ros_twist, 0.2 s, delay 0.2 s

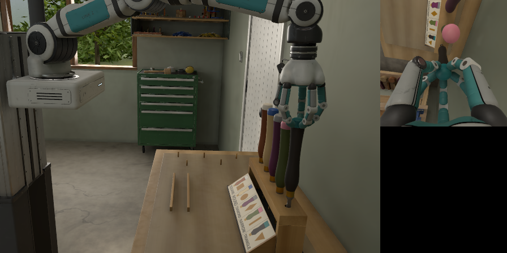R 754 -267 1220, 5 0 -100, 75 -66 4, 27, tips 0 -22 145, 22 -5 145, 12 18 145, -13 17 145, -20 -7 145. Base. Camera 481 -1044 1418, 1 96 -27, 100 0 3

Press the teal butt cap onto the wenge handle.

twist: {linear: {x: -0.003, y: 0.001, z: -0.047}, angular: {x: 0.00, y: 0.00, z: 0.00}}
gripper: {position: 0.013}
thumb: {thumb_x: 0.000, thumb_y: 0.000, thumb_z: 0.000}
index: {index_x: 0.000, index_y: 0.000, index_z: 0.000}
middle: {middle_x: 0.000, middle_y: 0.000, middle_z: 0.000}
ring: {ring_x: 0.000, ring_y: 0.000, ring_z: 0.000}
little: {little_x: 0.000, little_y: 0.000, little_z: 0.000}
cmd_vel: {linear: {x: 0.000, y: 0.000}, angular: {z: 0.00}}
